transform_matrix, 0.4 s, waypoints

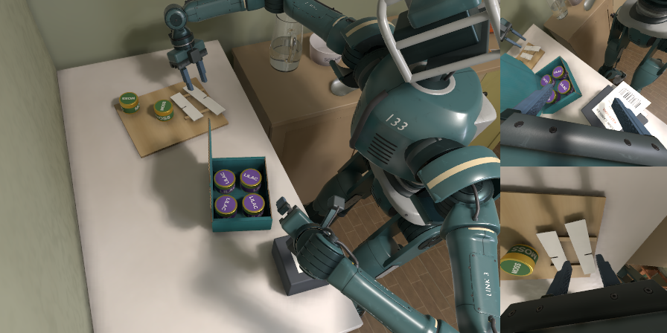R 455 -453 71, -17 33 -93, -87 -50 -1, 46. L 337 146 174, -19 -69 -70, -57 66 -49, 110. Base. Camera 589 530 961, -19 -56 -80, -96 27 4
right matrix: 0.466 -0.867 -0.175 0.455 -0.804 -0.498 0.326 -0.453 -0.370 -0.011 -0.929 0.071; gripper: 0.046
left matrix: -0.801 -0.570 -0.185 0.337 -0.310 0.658 -0.686 0.146 0.513 -0.492 -0.704 0.174; gripper: 0.110
base: 0.000 0.000 0.000

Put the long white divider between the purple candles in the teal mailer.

right matrix: 0.467 -0.867 -0.174 0.452 -0.805 -0.498 0.324 -0.449 -0.367 -0.011 -0.930 0.022
left matrix: -0.800 -0.570 -0.186 0.337 -0.310 0.658 -0.686 0.146 0.513 -0.492 -0.704 0.174
